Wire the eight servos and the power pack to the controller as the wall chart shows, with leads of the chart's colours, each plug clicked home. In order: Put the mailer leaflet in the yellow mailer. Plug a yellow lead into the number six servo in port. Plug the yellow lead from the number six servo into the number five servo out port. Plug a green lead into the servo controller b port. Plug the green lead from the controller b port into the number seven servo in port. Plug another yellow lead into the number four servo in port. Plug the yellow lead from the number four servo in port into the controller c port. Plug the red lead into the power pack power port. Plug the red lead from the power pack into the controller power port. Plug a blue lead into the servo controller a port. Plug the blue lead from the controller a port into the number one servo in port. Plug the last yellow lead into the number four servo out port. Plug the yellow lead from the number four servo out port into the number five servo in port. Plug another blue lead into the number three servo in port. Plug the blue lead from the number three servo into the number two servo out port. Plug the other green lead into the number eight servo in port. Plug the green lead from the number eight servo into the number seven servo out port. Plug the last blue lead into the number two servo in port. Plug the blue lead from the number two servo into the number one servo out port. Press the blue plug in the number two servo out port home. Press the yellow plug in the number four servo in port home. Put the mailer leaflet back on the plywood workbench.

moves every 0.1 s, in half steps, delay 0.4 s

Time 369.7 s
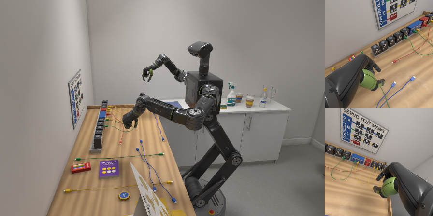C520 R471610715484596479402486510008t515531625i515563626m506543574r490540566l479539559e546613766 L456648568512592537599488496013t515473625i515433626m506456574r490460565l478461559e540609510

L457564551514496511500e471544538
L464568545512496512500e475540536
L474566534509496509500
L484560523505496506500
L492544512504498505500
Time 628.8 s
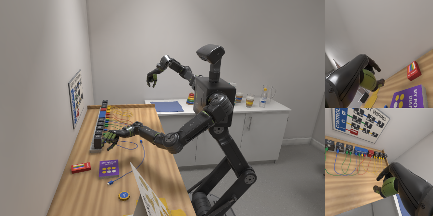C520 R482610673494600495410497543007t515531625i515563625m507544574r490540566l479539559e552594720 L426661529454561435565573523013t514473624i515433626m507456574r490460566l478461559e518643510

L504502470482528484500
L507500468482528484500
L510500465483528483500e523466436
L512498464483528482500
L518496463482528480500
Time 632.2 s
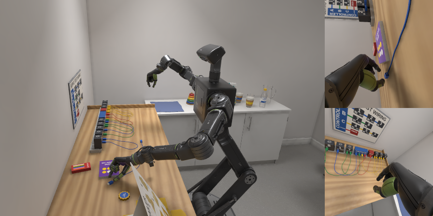C520 R482609673494600495410497543007t515531625i515563625m507544574r490540566l479539559e552594720 L441685495443564449571507430013t514473624i515433626m507456574r490460566l478461559e543622467

L502504499
L502500499
Lt501501501
L502500499t501496501i500506500
hold
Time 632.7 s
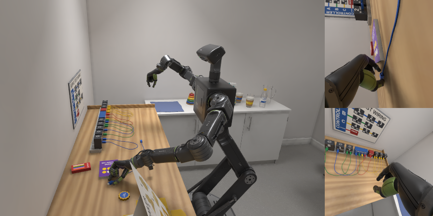C520 R482609673494600495410497543007t515531625i515563625m507544574r490540566l479539559e552594720 L440689495443564448571507430013t514473624i515433626m507456574r490460566l478461559e542624468

Lt501494500i500506500
Lt501493500i501507500
Lt502493500i501506500
Lt502494500i501507500
Lt502493497i501507497
Lt503483494i503516493m500500497r500500498l501500498
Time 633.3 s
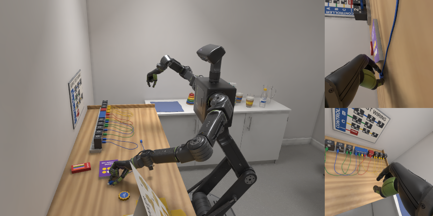C520 R483609673494600495410497543007t515531625i515563625m507544574r490540566l479539559e552594720 L440690495443564448571507430007t514470625i515438626m507456574r490460566l478461559e543624468

Lt504474489i504524488r500500497
Lt503480493i503518493m500500497l501500497
Lt503484494i501515494m500500497r500500497
Lt504482494i501518493m500500497r500500497l501500498
Lt505484495i503516494m500500497r500500497l500500498
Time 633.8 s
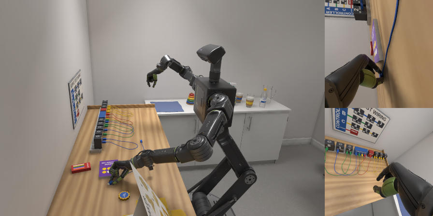C520 R482609673494600495410497543007t515531625i515563625m507544574r490540566l479539559e552594720 L440690495443564448571507430002t513466625i516443626m507456573r490460565l479461558e542624468

Lt504488496i502511496m500500497r500500497l500500498
Lm500500497l500500498
L503492501t503485495i501514495m500500497r500499497l500499498
L503482501t503487496i501512496m500500497l500499498
L504460500
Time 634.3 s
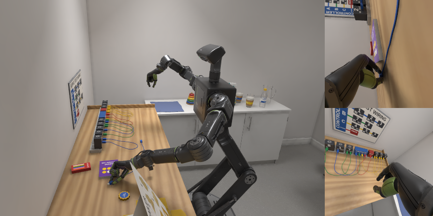C520 R482609673494600495410497543007t515531625i515563625m507544574r490540566l479539559e552594720 L440690495443564449571507430001t513466624i516443626m507456568r490460561l479461555e543625468

L508434503501502502500m500499498r499499499l500499499
L508412507i502512496l500499499
L508402512501504502500
L504408522501506502500t502486496i502513495r500499499l500499499e503450488
L496426539501512502500t502487497i502512496e490462498
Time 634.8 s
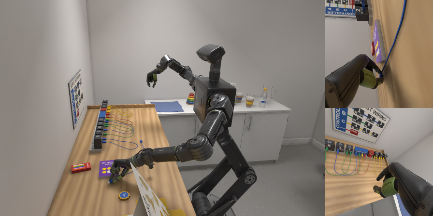C520 R482610673494600495410497543007t515531625i515563625m507544574r490540566l479539559e552594720 L441686495443564449571507430002t514466624i516442626m507456564r491459557l479460552e543622467

L487456557501518502500r500498499e477478508
L478486576503526501500t502487496
L471504590503530501500
L469512596501532502500
L473512599501532502500
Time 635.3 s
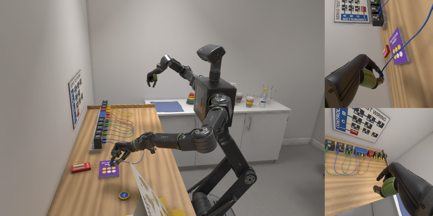C520 R483609673494600495410497543007t515531625i515563625m507544574r490540566l479539559e552594720 L441663501439564453567509426002t514466624i516442626m507455563r490458556l478458551e545610463

L476510601500530500500
L479510602500530500500
L482508603497530499500
L484506602496528500500t502487496i503514495
L486504603496526500500
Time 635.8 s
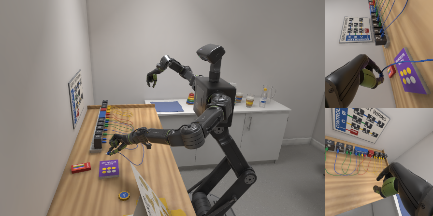C520 R482610673494600495410497543007t515531625i515563625m507544574r490540566l479539559e553594720 L432664528428564473542510410002t514466624i516442626m507455563r490457556l478458551e529611473

L490506602495524498500t502488496i502513495
L490506597493522499500t502487496i501514495
L488514583493518499500t502488496i501512495
L487526561495514498500i501512496
L487528535497510499500
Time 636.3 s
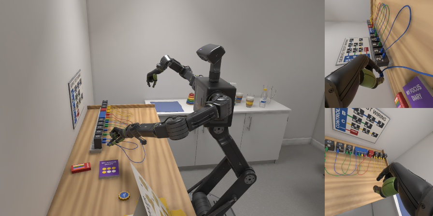C520 R482610673494600495410497543007t515531625i515563625m507544574r490540566l479539559e553594720 L427667557424564490518506402002t514466624i517442626m507455563r490457556l478458551e514607489

L491526513
L496516502500502500500
L500506500
L501498497
hold
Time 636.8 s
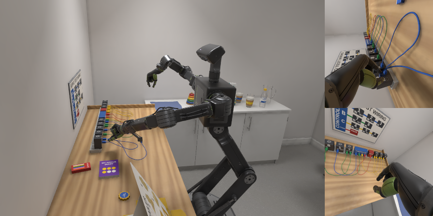C520 R482610673494600495410497543007t515531625i515563625m507544574r490540566l479539559e552594720 L423673574423564497505501400002t514466624i516442626m507455563r490457556l478458551e506606504

hold
hold
hold
hold
hold
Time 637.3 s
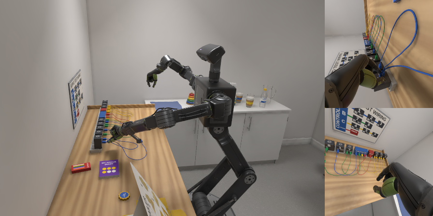C520 R482610673494600495410497543007t515531625i515563625m507544574r490540566l479539559e553594720 L422675574424564497504501400002t514466624i516442626m507455563r490457556l478458551e506606505

hold
L502500499
L499504498
L497508497
L497512497
L495514498
L492514497
L489510496
L489506496
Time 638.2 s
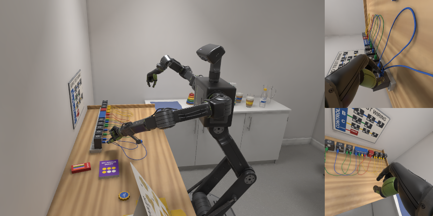C520 R482610673494600495410497543007t515531625i515563625m507544574r490540566l479539559e553594720 L421677574424564497504501400002t514466624i516442626m507455563r490457556l478458551e506608506

L490502498
L492500497
L494496496
hold
hold
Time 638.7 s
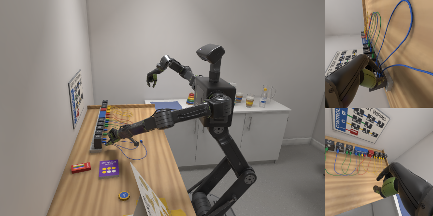C520 R482610673494600495410497543007t515531625i515563625m507544574r490540566l479539559e553594720 L418680573424564497504501400002t514466624i516442626m507455563r490457556l478458551e505609509

L502498499t501488496i502513495
hold
hold
hold
hold
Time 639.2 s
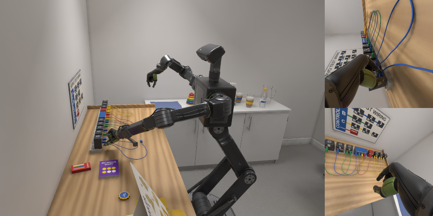C520 R482610673494600495410497543007t515531625i515563625m507544574r490540566l479539559e553594720 L417679573423564497504501400002t514466624i516442626m507455563r490457556l478458551e504609511

hold
L500498500
L497498499
L496498500
L495498498
L494498496
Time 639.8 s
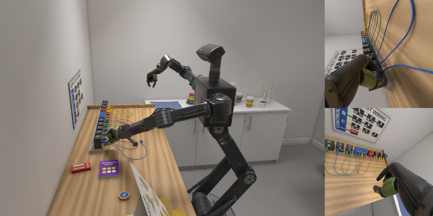C520 R482610673494600495410497543007t515531625i515563625m507544574r490540566l479539559e553594720 L417680573423564497504501400003t514466624i516443625m507455563r490457556l478458551e504609511

L492498493500500500500
L490500492t502484495i502514495
L487500491t502482494i503516494
L485500492t502479493i503518493
L482498491t503477491i504520491
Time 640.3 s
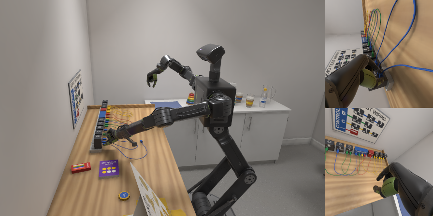C520 R483609673494600495410497543007t515531625i515563625m507544574r490540566l479539559e553594720 L415680573424565498504501400003t514467624i516443625m507455563r490457556l478458551e504608513

Lt503474490i504522490
Lt502473489i504523489
Lt502474490
hold
hold
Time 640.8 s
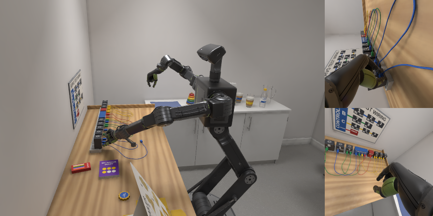C520 R483609673494600495410497543007t515531625i515563625m507544574r490540566l479539559e552594720 L414680573424565498503501400002t515466624i516444625m507455563r490457556l478458551e503608515

L486498493498494501500
L482498495498490501500
L479496497
L476498496t502473489i502523489
hold
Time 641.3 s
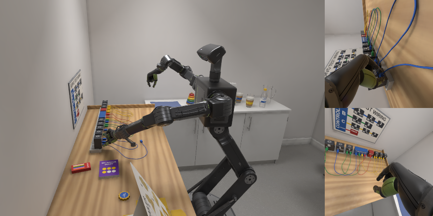C520 R483609673494600495410497543007t515531625i515563625m507544574r490540566l479539559e552594720 L414680573424565498504501400002t516466624i519444625m507455563r490457556l478458551e503608515

L481500493501502502500
L489500494
L498500496498500501500
L504500498498500501500
L506500499501502502500
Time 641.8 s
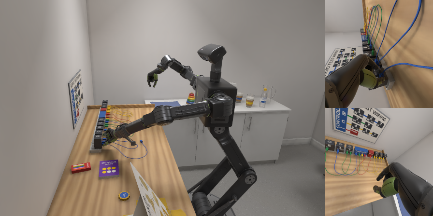C520 R483609673494600495410497543007t515531625i515563625m507544574r490540566l479539559e552594720 L413679574424565496506501400002t517467625i517445625m507455563r490457556l478458551e503608517

L506498499
hold
L500498500t502477491i504521491
L497498497t501484495i502514495
L497498497t501486496i502512496
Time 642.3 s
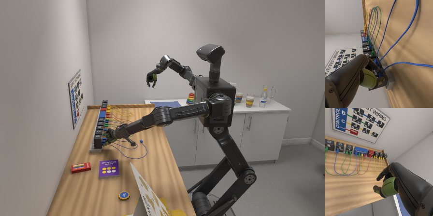C520 R482610673494600495410497543007t515531625i515563625m507544574r490540566l479539559e552594720 L413680574423564497504501400002t516467624i516444625m507455563r490457556l478458551e503608515

Lt501483495i503515494
L497498497500500500500t501481494i503518493
Lt501478492i503520491
Lt502476491i504522490
Lt501474490i502525488
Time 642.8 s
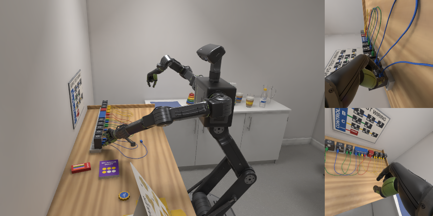C520 R483609673494600495410497543007t515531625i515563625m507544574r490540566l479539559e553594720 L413680574423564498504501400003t516467625i516443625m507455563r490457556l478458551e503608515

hold
L499500498500498500500t502474490
L497498497500494500500
L491498495500490500500
L486498493500490500500
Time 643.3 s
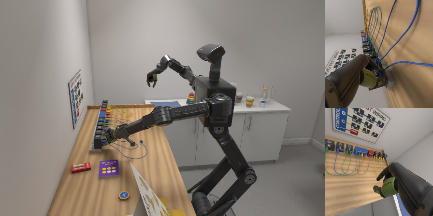C520 R483609673494600495410497543007t515531625i515563625m507544574r490540566l479539559e552594720 L413680574424565498504501400002t516466624i517444625m507455563r490457556l478458551e503608515

L481498493498490501500
L476498491499492503500
L474500492t502472489i504523489
hold
L486502493498496501500
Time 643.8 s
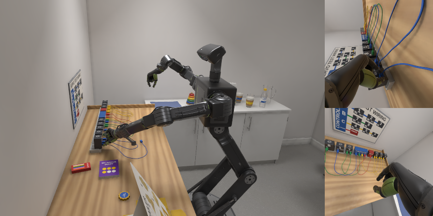C520 R483609673494600495410497543007t515531625i515563625m507544574r490540566l479539559e552594720 L413680574424565494509501400002t516467625i517445625m507455563r490457556l478458551e503609516

L496502495
L502500495
L505500496
L505500496
hold
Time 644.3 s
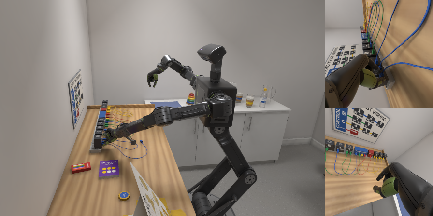C520 R483609673494600495410497543007t515531625i515563625m507544574r490540566l479539559e552594720 L413679574424565492512501401003t517468625i516445625m507455563r490457556l478458551e503609517

L500498496
L496498495t503473489i504522489
Lt503474490i504522490
L496498495t503473489i504523489
hold
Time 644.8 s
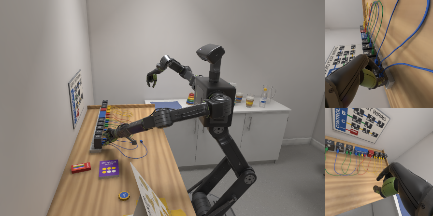C520 R482610673494600495410497543007t515531625i515563625m507544574r490540566l479539559e552594720 L413680574424565491512501401002t515467625i516444625m507455563r490457556l478458551e503610514

hold
R499502487500498500500t500496500i499504500 Lt502482494i502516493
R496506473501496497500 Lt500496499i500504499
R492512453500490496500 L498496496t500502500i500499500
R487518433499486494500i500502500 L503488497t500504500i500497500
R483524415500484491500i500501500 L509470496t500504500i500496500
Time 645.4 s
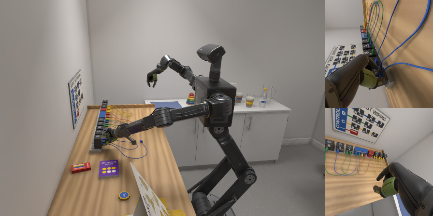C520 R483610673494600494410497543007t515531625i515563625m507544574r490540566l479539559e552594720 L413679574424565491512501401002t516467625i517444625m507455563r490457556l478458551e503610515

R482528405502482490500 L516452497500498500500
R485528401503480492500 L527438492502496499500t500501500i500498500m500500501r500501501l500500501
R485530401503480492500 L535428481503492497500t499499500i499498500m500501505r500502504l500502504
R487534400506480493500e415490440 L541426461502484495500t499498500m500501506r500501503l500501503
R490538401508482494500e417488435 L544432442503476492500m499500506r500502506l500501504e530442442
